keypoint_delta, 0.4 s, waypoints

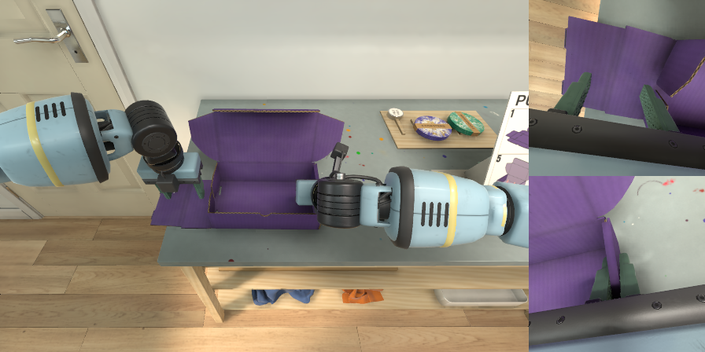R 121 489 383, 1 71 71, 100 0 -1, 9. L -184 483 358, 2 99 11, 100 -2 0, 66. Base. Head 0 50. Camera 527, 0 76 65, 100 0 0

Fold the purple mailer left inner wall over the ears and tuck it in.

R500509501507502498498502498 L443491508511496488511504488 B500500500
